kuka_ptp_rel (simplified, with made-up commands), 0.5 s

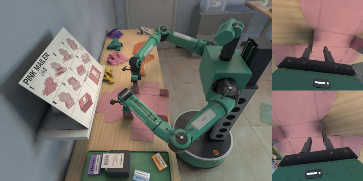R joints 106 16 -109 82 -66 65 -116, 640 27 875, 2 25 -97, -6 -97 -25, 43. L joints 80 46 -70 87 94 -93 38, 652 259 875, -1 -25 -97, -5 -97 25, 44. Torso joints 486. Base. Camera 491 931 1734, 11 -71 -70, -99 -11 -5

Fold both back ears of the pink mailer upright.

R: PTP_REL {A1 -5.48, A2 -4.42, A3 0.96, A4 -3.60, A5 -2.09, A6 -6.40, A7 0.72}
R: GRIP(26.0)
L: PTP_REL {A1 -4.15, A2 -2.88, A3 -0.74, A4 1.28, A5 0.21, A6 7.31, A7 2.51}
L: GRIP(25.7)
